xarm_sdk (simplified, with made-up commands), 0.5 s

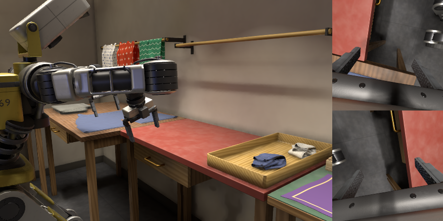R 383 -159 865, 32 12 -94, 95 -5 32, 110. L 416 208 892, 15 -22 -96, -98 7 -17, 110. Base. Camera -186 -989 1130, 62 76 -18, 77 -64 -2
right.set_servo_cartesian([383.0, -159.5, 864.7, 161.2, -7.4, 89.5])
right.set_gripper_position(849)
left.set_servo_cartesian([415.8, 208.3, 891.6, -169.8, -12.1, -96.3])
left.set_gripper_position(848)
base.move(0.0, 0.0, 0.0)

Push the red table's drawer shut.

right.set_servo_cartesian([379.1, -172.9, 876.2, 164.6, -7.7, 89.1])
left.set_servo_cartesian([415.8, 208.4, 891.6, -169.8, -12.0, -96.2])
